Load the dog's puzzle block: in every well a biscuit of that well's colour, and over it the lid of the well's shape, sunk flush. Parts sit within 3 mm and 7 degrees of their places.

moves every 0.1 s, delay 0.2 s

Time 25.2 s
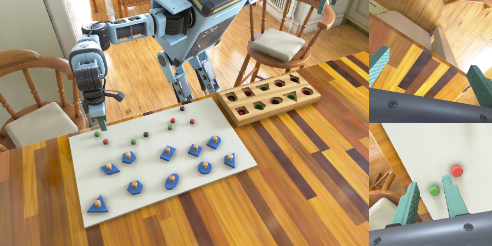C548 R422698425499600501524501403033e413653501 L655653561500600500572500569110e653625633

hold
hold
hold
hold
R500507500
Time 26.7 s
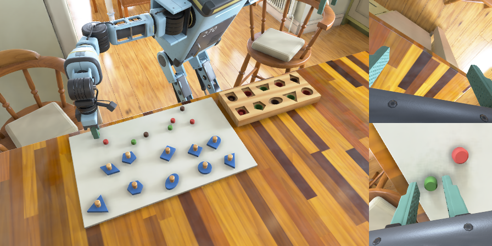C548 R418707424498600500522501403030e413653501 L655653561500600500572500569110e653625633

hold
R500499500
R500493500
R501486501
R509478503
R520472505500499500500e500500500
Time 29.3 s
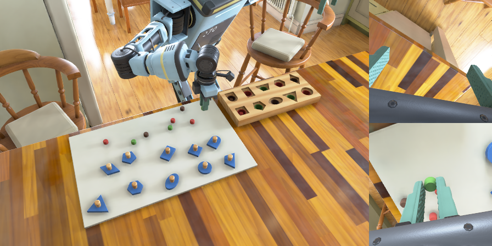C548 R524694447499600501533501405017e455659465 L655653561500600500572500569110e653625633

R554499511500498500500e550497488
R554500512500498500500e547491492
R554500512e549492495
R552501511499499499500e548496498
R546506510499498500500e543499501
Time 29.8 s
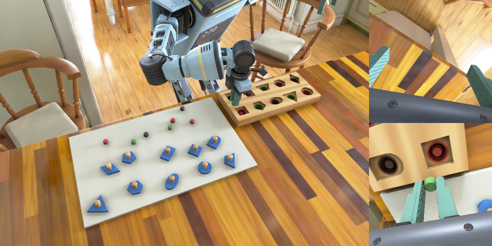C548 R553694454499600501535501406017e482657459 L655653561500600500572500569110e653625633

R538507508500498499500
R525510505
R512510502500499500500
R504506500
R500502500
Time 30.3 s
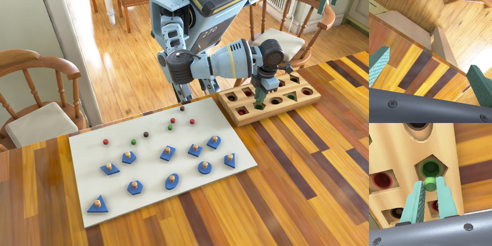C548 R574698459500600501538501407017e498658460 L655653561500600500572500569110e653626633

hold
hold
R500500500
R500502500
R500505500
R500506500
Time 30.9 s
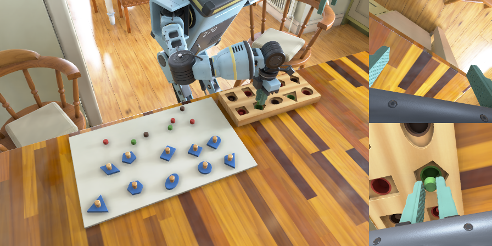C548 R574699459499600501538501408017e498658460 L655653561500600500573500569110e653626633

R501506500500500499500
R501506501
R500506501
R500505500
R500505500
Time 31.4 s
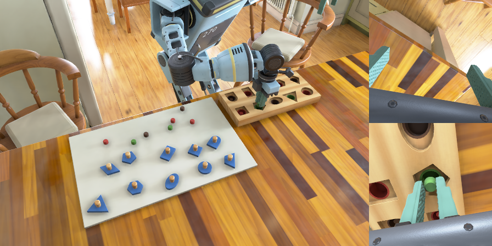C548 R574702459500600501538501408017e498660460 L655653561500600500572500569110e653626633

R500506500
R500506500
R500505499
R500504499
R500503500
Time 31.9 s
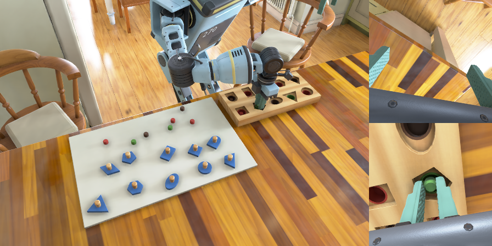C548 R574705459500600501538501408017e497661460 L655653561500600500572500569110e653626633

R500501500500500500503
hold
hold
hold
hold
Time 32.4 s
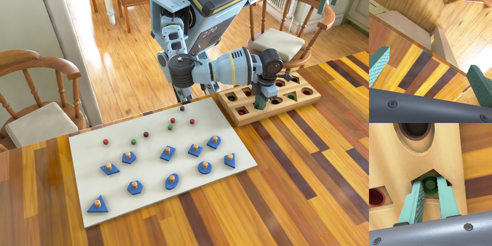C548 R574706459500600501538501408020e497661460 L655653561500600500572500569110e653626633

hold
R500490500
R500482500500499500480
R500485501499497502500
R499494501499494506500
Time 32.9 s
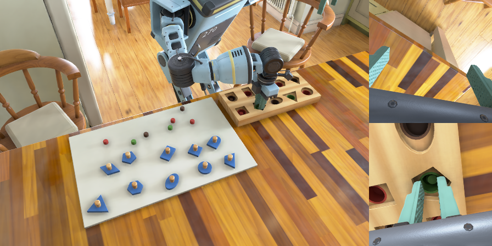C548 R574702459500600501539501408020e498660460 L655653561500600500572500569110e653625633

R499498500498490509500e513489503
R499499499497487510500e514482503
R499498499496486511500e514479504
R499499499496486511500e517477506
R500497499495486510500e517476507
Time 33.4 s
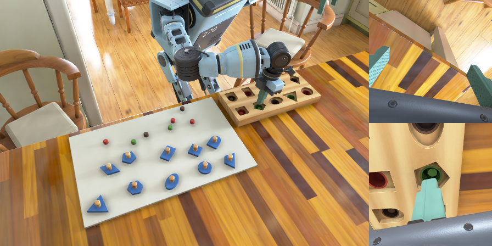C548 R573701459485599495556504417000e505653462 L655653561500600500572500569110e653626633

R500500499495487510500e517481507
R499501499495486511500e516485507
R500497498494486510500e515483508 Le500501500
R501497497493486509500e513481509
R500499498493487509500e514484509
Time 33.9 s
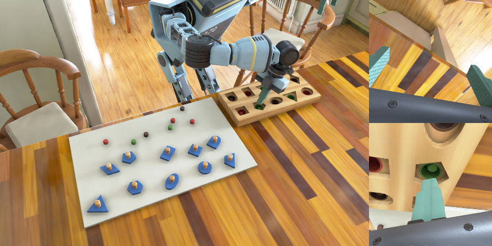C548 R574700458469593479575509434000e513642466 L655653561500600500573500569110e653625633

R500499498494489507500e510488507
R500499498495492505500
R500499499e503494503
Re501495502
R500500500500500500500
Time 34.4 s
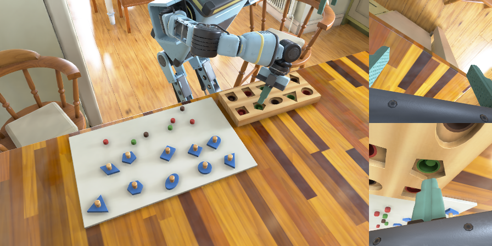C548 R574699457464586464584513447000e517636469 L655653561500600500573500569110e653625633

hold
R500501500
R500508501
R501515501500499500500
R501515501
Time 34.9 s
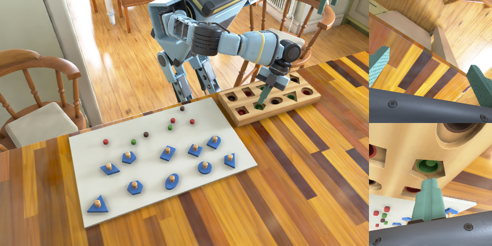C548 R574700457464586464584513447000e518636469 L655653561500600500572500569110e653626633

R500512500
R500509500
R500505500
hold
hold
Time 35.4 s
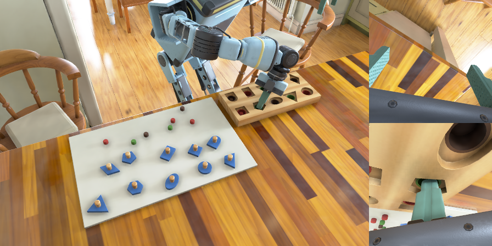C548 R574706458465586464584513448000e519639469 L655653561500600500572500569110e653626633

R499501500
R498501501
R498501501
R498501501
hold
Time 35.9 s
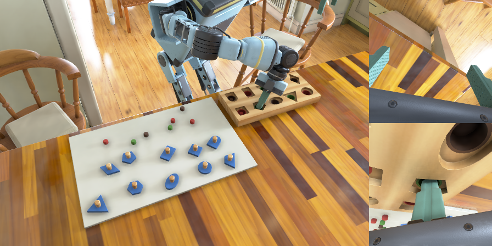C548 R574706458465586463584512448000e518639468 L655653561500600500572500569110e653626633

hold
R499499500
R499495500
R499487500
R500482500501500500533
R500487501503500497500
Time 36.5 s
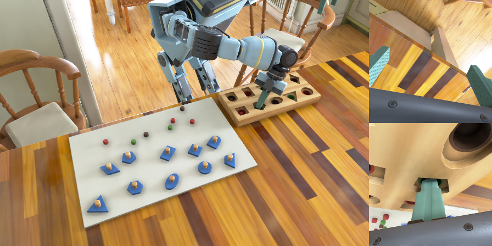C548 R573705458465586464584513448000e518638468 L655653561500600500572500569110e653626633

R501493501506501494500
R501496500509501491500
R500496500511501489500
R499498499512501488500
R499499497512501488500
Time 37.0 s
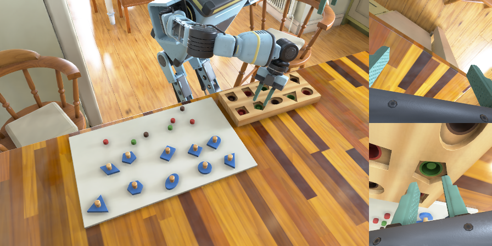C548 R573699458474593473585509448033e510636466 L655653561500600500573500569110e653626633

R499500497512501488500
R499501498512501488500
R500501499510501490500
R501500499507501493500
R501500500504501496500
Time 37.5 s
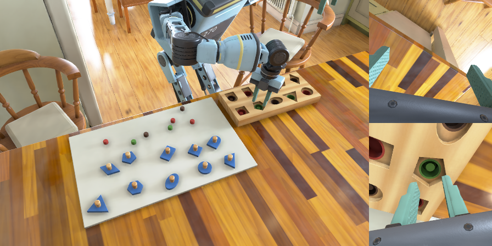C548 R573699457495600496585502447033e497641462 L655653561500600500573500569110e653626633

hold
hold
R490498498
R477496496500501500500
R463496494500502500500e463496499
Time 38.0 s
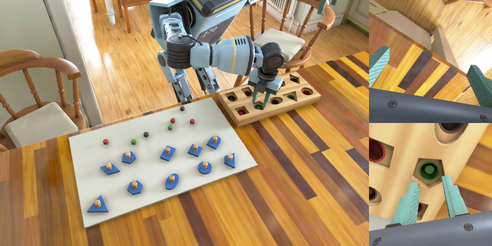C548 R573699457500600501585501447033e494642461 L655653561500600500572500569110e653626633

R453498493500502500500
R449499492500503500500
R447500491500503501500
R447500491500502501500
R448501491500502500500
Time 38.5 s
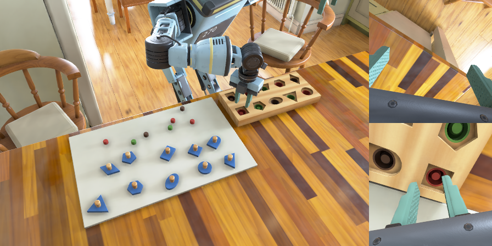C548 R553697453500600500583500444033e475642461 L655653561500600500573500569110e653626633

R447501491500503500500
R447501491501503501500
R448500491501503501500
R448500491500503500500
R448501491500503500500
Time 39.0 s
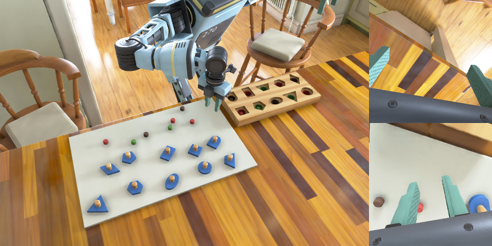C548 R523697448500600500580500439033e449649468 L655653561500600500572500569110e653626633

R449502491500502501500
R454503492500502501500
R462505493500503500500
R474507495
R486507498500502501500
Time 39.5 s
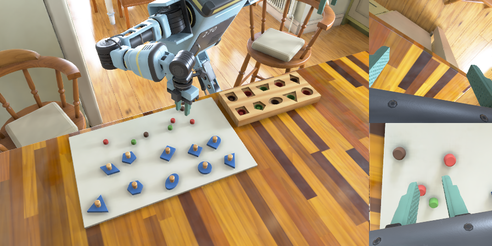C548 R494698443500600500576500435033e427658482 L655653561500600500573500569110e653626633

R495505499500501501500
hold
R500500500
hold
R500501500
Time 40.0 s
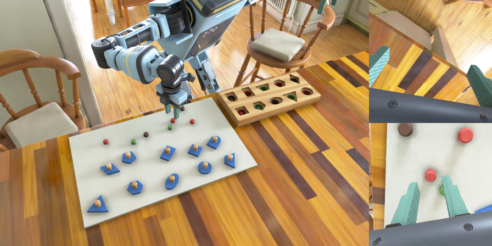C548 R488700442499600500575501434033e425659484 L655653561500600500572500569110e653626633

R501506500
R501512501
R501514501
R500512500
R500508500
R500505500
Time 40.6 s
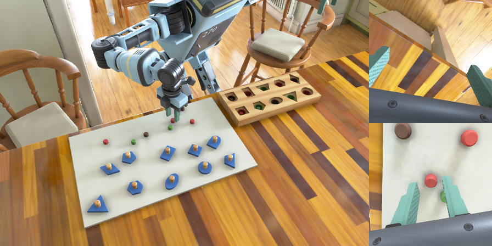C548 R488705442499600500575501434033e425659485 L655653561500600500572500569110e653626633

R500503500
hold
hold
R500500500500500500482
hold
hold
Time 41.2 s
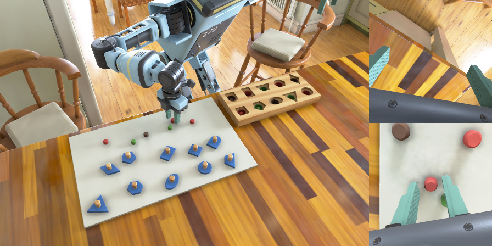C548 R488707442499600500575501434033e425659485 L655653561500600500573500569110e653626633

hold
R500499500
R500493500
R502486500
R508477504500501500500
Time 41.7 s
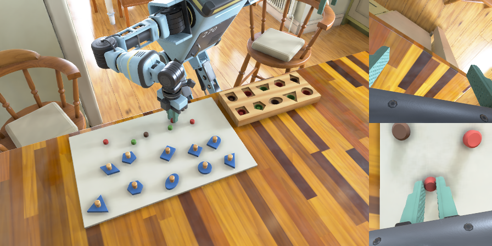C548 R488706442499600500575501434017e425659485 L655653561500600500572500569110e653626633

R518472509
R531477515500502500500
R543486520500503500500
R548493522500503500500e528485478 Le500500499
R549498523501503500500e531483479
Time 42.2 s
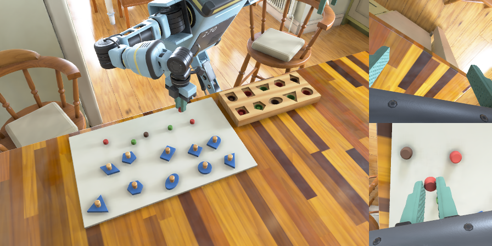C548 R501694448499600500573500431017e432655478 L655653561500600500572500569110e653626633

R549499523500503500500e534482479
R548500523500503500500e537485480
R549500523500503500500e539483482
R549500522501503500500
R549499522500503499500
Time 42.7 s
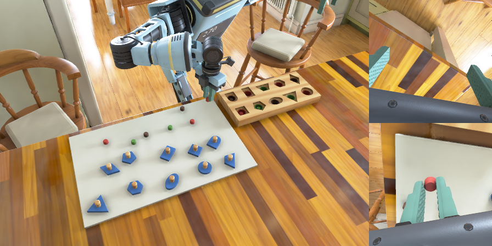C548 R528694461499600500569501427017e452646467 L655653561500600500572500569110e653626633

R549500522500503499500
R548500523500503499500
R548501522500503499500e548490495
R543505520500503500500e546492498
R535507516500503500500e538496500
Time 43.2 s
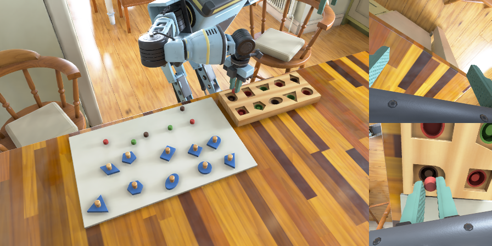C548 R555694473500600500564501423017e478640461 L655653561500600500572500569110e653626633

R522509510e523501500
R511509505500502499500e511502500
R503506502e503501500
R501502500
hold
